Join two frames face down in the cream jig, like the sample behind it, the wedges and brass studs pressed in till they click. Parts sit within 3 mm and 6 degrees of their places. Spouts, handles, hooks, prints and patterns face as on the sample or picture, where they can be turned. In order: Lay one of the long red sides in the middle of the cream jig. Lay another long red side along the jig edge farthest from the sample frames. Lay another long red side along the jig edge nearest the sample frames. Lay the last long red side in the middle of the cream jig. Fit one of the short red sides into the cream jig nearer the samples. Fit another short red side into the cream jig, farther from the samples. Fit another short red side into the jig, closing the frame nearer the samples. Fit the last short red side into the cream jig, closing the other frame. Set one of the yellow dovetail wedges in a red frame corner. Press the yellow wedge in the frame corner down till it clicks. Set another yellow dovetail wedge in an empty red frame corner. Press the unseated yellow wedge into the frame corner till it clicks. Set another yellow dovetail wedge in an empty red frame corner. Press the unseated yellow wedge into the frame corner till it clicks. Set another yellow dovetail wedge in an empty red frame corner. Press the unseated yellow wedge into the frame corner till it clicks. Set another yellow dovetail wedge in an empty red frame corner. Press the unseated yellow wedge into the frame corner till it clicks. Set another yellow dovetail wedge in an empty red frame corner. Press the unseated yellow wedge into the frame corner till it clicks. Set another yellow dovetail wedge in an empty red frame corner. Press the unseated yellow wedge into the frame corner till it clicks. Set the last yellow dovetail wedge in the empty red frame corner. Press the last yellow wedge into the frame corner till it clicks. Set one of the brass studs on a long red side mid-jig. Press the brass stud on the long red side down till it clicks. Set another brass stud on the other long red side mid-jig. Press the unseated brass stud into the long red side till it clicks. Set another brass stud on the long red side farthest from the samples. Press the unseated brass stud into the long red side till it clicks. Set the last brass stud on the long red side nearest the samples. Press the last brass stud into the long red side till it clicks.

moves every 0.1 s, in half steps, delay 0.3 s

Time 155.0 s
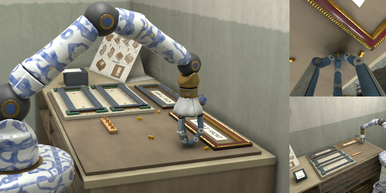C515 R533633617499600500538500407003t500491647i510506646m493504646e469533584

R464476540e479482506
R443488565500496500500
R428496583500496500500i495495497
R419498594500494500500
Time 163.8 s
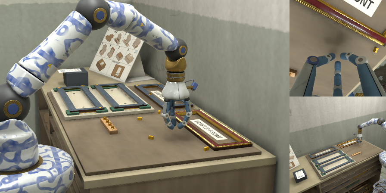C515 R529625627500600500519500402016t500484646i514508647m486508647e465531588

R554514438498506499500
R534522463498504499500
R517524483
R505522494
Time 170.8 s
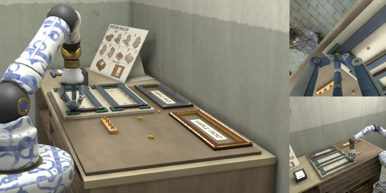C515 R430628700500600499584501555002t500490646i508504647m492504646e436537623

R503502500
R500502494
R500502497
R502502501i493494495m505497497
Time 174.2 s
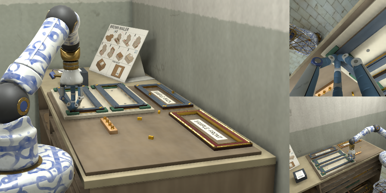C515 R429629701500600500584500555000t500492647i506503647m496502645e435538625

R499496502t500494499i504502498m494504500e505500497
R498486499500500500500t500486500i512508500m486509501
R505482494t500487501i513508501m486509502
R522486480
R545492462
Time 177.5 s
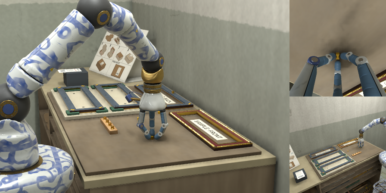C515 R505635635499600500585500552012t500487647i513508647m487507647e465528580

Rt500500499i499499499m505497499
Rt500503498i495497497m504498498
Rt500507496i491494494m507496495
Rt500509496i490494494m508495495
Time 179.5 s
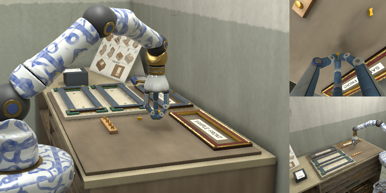C515 R510625664499600500585501552002t500492647i510506647m493504647e467540599

R506500531
R502500510t500506497i493494496m506496497
Ri494494496m504497498
hold
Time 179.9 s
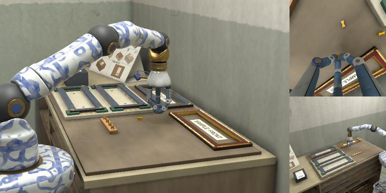C515 R512625678499600500585501553002t500492647i509506647m493504646e467553611

hold
hold
hold
B500502500
B500506500
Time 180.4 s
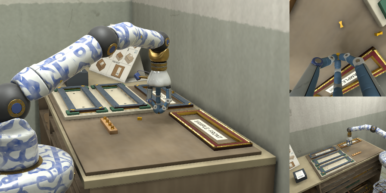C515 R512626678500600500585500553003t500492647i510506647m492505646e467553611

B500510500
B500515500
B500519500
B500523500
B500527501
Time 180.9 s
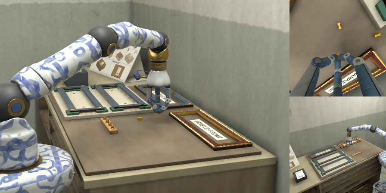C515 R511626681500600500585500553003t500492647i510506647m492505646e466553615

B500530501
B500533501
B500537500
B500541500
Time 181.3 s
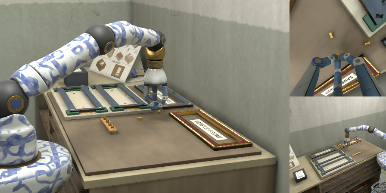C515 R508625692500600500585500553003t500492647i510506647m492505646e462553626

B500544500
B500545501
B500547501
B500549501
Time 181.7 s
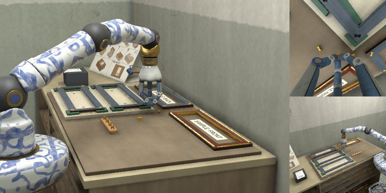C515 R503626708500600500585500553003t500492647i510506647m492505646e457553643

B500551501
B500552501
B500553500
B500554500
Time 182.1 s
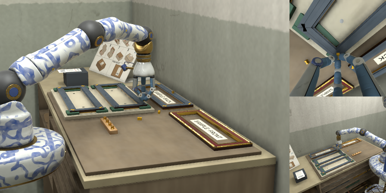C515 R496626728500600500585500553003t500492647i510506647m492505646e451553663

B500553501
B500553501
Rm503497498 B500553501
B500551501
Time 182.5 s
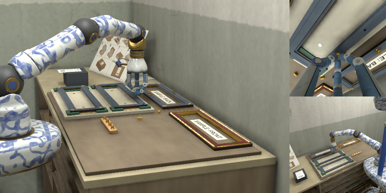C515 R489626750500600500584500554003t500492647i510506647m492505646e444553686

B500550501
B500548500
B500547500
B500544501
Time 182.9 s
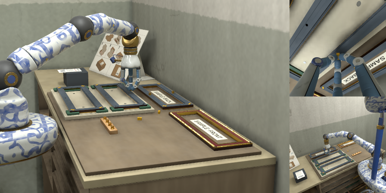C515 R482626773500600500584500554003t500492647i510506647m492504646e437553708

B500541501
B500539500
B500536500
B500532501
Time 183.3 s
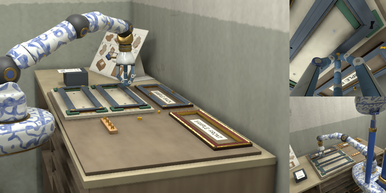C515 R476626792500600500584500554003t500492647i510506647m492504646e431553726

B500528501
B500525500
Ri493493495 B500521500
B500517500
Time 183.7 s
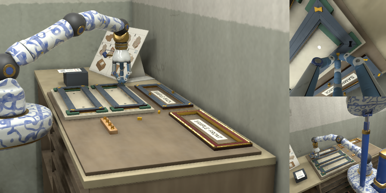C515 R471626807500600500584500554003t500492647i510506647m492504646e426553740

B500512500
B500508500
hold
hold
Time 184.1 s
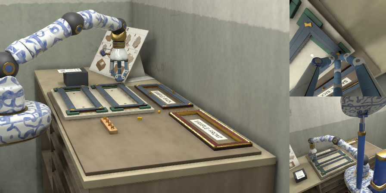C515 R468626815500600500584500554003t500492647i509506647m492504646e424553748

hold
hold
hold
R505500497
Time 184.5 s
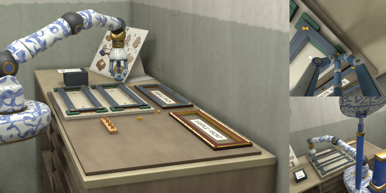C515 R468626816500600500584500554003t500492647i509506647m492504646e424553748

R511500493500502500500
R509496495
R504492498
R500500500
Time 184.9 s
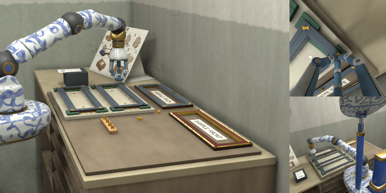C515 R469626816500600500584500554003t500492647i509506647m492504646e424553748

R499510502i494493496m503498499
R500510500
hold
hold
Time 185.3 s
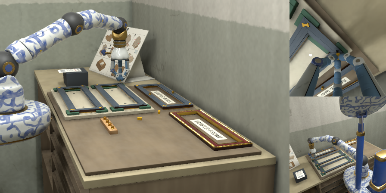C515 R469626815500600500585500553003t500492647i509506647m492504646e424553748

hold
R497504500499504502500
R496508499499508502500
R497508497500508500500
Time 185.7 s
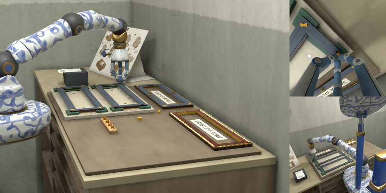C515 R470627815500600500585500553003t500492647i510505647m492505647e424553748

R498504496
R500502500500500500500
R505502504
R503502500
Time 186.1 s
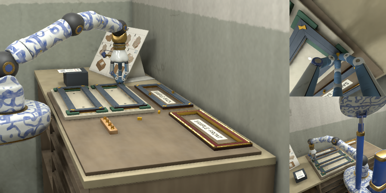C515 R469628815499600500587501549003t500492647i510505647m492505647e424553748

R500502494
R500502497
R500502503
hold
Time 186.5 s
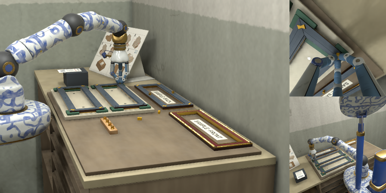C515 R469628815499600500587501550003t500492647i510505647m492505647e425554748

hold
Rt501507496i493493495m505497497
Rt501508496i492493495m506496497
Rt501506497i494494496m504497497
R500500500t500502499i498498499m501499499
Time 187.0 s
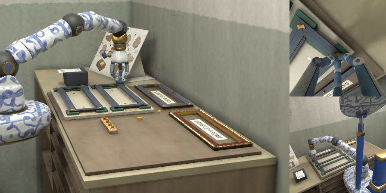C515 R469629815499600500587501550003t500492647i509505647m492504647e425554748

Rt500499500i501500500m499500500
Rt500499500i501501500m499501500
Rt500498500i502501500m498501500
Rt500498500i502501500m497502500
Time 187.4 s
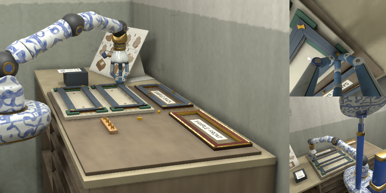C515 R469629815499600500587501550003t500491647i510506647m492504647e425554748

Rt500497500i503501500
Rt500497500i503501500
Rt500497500i503501500
hold
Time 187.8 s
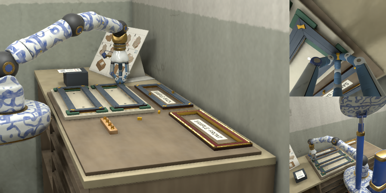C515 R469629815499600500587501550008t500489647i511507647m490506647e425554748

Ri500501500
Rt500501500
hold
R500498500t500503500i498499500m502499500
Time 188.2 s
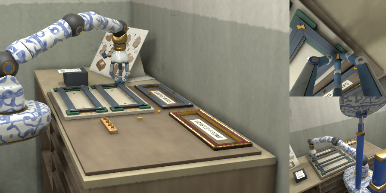C515 R469629815499600500587501550012t500487647i513508646m489506646e425554748

R496494505t500505500i496497500m504498500
R491492511t500505500
Rt500505500i496497500m504498500
Rt500505500i496497500m504497500
R500502500i496498500m504497500
R498504499i495497500
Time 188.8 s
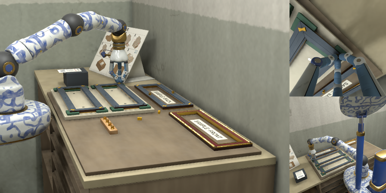C515 R468628816499600500587501550003t500492647i510506647m492505647e424554749

R498510499t500504498i496498498m505497497
R500520500t500508496i492495495m509494495
R499530502t500512494i487493492m514491492
R499536502t500514493i485491490m516490490
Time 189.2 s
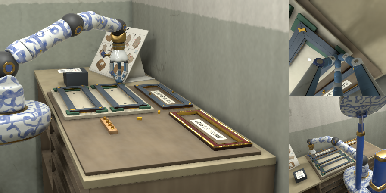C515 R468628816500600500587501550000t500493648i508504648m494504648e424554749

R499538502t500513493
hold
hold
R500514503t500510495i487492492m512491492
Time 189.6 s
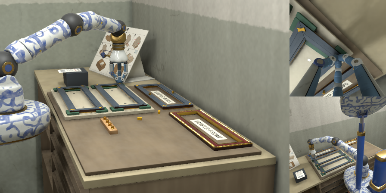C515 R468628816500600500587500549000t500495646i507505647m495505646e424554749

R500496503t500501497i495496495m504496496
R502486501t500492500i504502499m494501500
R502482494500496500500t500489500i507504500m491504500
R512488473500484500500
R522494448500470500500i505503501
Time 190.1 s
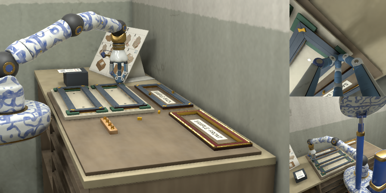C515 R468627816499600499587501550000t500492646i508504646m494504646e424554749

R537496416500454500500
R547498394500442500500
R554500383500436500500e533466408
R553500380500432500500
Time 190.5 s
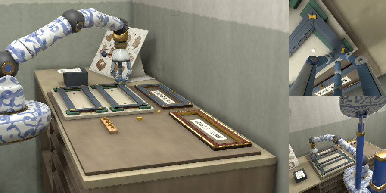C515 R473625805500600499574501567017t500483647i514508647m486508646e427547740

R553498377500430500500
R553500377499432502500
R555500379499432502500
R555500379499432502500
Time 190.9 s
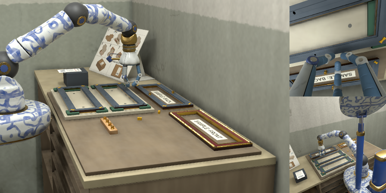C515 R484625779500600500532500595017t500483647i515508647m486508647e433541720

R553500380500432500500
R555500379498430499500e515514423
R553500380498432499500
R553500377498432499500
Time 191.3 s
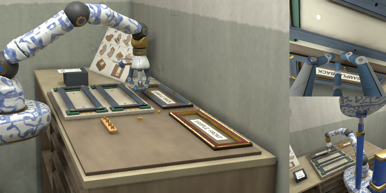C515 R496625753499600500482499598017t500483647i515508647m486508647e436540703

R551502383500434500500
R546502395499440502500
R536514420497454500500
R524522450498470499500
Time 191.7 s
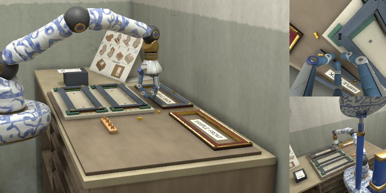C515 R507625727499600501436499577017t500483647i515508647m486508647e438545688

R511524478498486499500
R504522493
R500512500
R499504502500500500500
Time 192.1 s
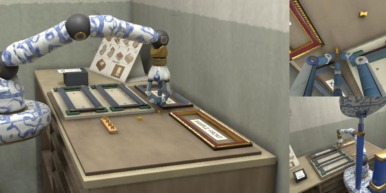C515 R513629714499600500419499559017t500483647i515508647m486508647e440550683

hold
hold
R499512502501480498500
R496522502501464498500
R497522500502474501500
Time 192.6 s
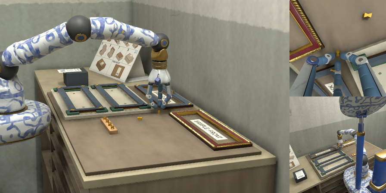C515 R513631714499600500419500559017t500483647i515508647m486508647e441551683

R500514500500490500500
R500508500
hold
hold
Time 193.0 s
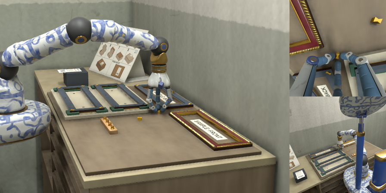C515 R513635715499600500410499544017t500483647i515508647m486508647e441552681

hold
Rt500505500i495497500m504497500
hold
Rt500505500i495497500m504497500
Rt500505500i495497500m505498500
Rt500505500i495497500m505498500
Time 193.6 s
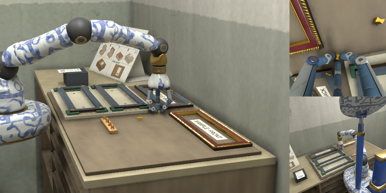C515 R513636715500600500410500544013t500486647i513507647m487507647e441552681

Rt500500499i499499499m505497500
Rt500502499i496497498m502498499
Rt500506497i492495495m506496496
Rt500509496i489494494m508496494
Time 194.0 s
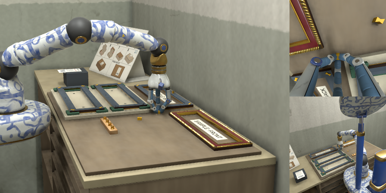C515 R513636715500600500410500544004t500490648i509506648m492505647e441552681

hold
hold
hold
R500488500i490493494e500502494
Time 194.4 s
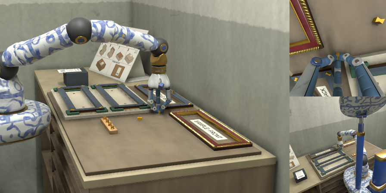C515 R513636715500600500410500544002t500490647i508505647m493504646e441552681

R500476500
R498464499500502500500
R495458503500506500500
R481464510500520500500
